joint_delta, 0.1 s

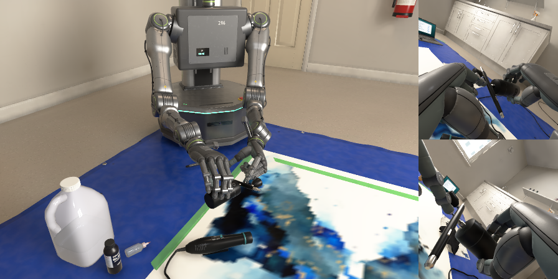R joints 45 9 55 18 -20 -21, 955 -211 271, 68 -4 -73, 70 32 63, 40, tips 16 26 148, 25 83 149, 4 84 149, -15 82 145, -33 81 130. L joints 42 -11 51 44 -17 17, 849 -127 257, 34 -86 -38, -94 -28 -20, 80, tips 18 13 147, 21 -126 147, 7 -44 82, -11 -41 75, -24 -42 70. Torso joints 107. Camera 1578 -417 790, -85 24 -46, 26 96 1

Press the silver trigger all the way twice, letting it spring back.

R498496508501494501485t505539486i499480494m501488496r500496499l500500500 L511499487521493479499t500500500i504502501m500501501r500500500l501500500
